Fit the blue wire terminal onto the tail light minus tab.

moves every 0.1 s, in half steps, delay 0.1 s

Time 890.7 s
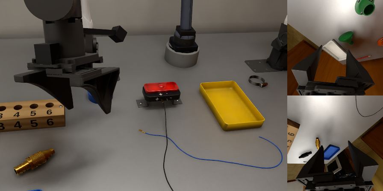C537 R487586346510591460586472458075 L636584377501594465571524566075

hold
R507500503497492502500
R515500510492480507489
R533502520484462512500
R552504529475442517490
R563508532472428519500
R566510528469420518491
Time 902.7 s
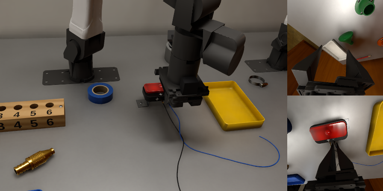C537 R528606382502600501599498516009 L635584377501594465571524566075

R499458503
R496444505500500496503
R492430507496500489500
R489418509492500479504
R487412510486500469500
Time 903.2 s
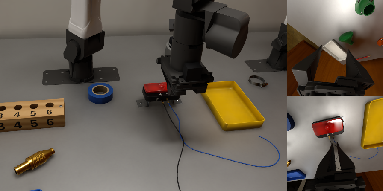C537 R528596381508600497598493516016 L635584377501594465571524566075

R487410513484498461505
R484414516481498456500
R485422518480498454505
R487430517478498451500
R493444511477496453504
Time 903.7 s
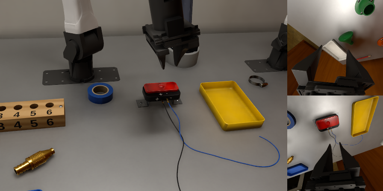C537 R525581383530594485595472517026 L636584377501594465571524566075

R500456507479496457500
R507470503484496465500
hold
R512488497494496485500
hold
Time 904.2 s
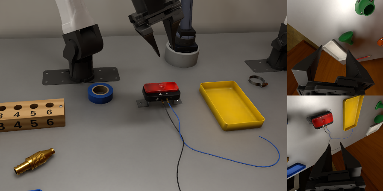C537 R523575385549584475587455520030 L635584377501594465571524566075

hold
hold
hold
hold
hold
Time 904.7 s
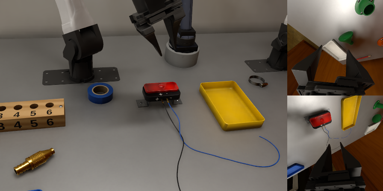C537 R524574384550583475586454521030 L635584377501594465571524566075

hold
hold
hold
hold
hold
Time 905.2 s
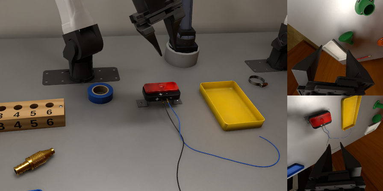C537 R524574384550583475586454521030 L635584377501594465571524566075

done
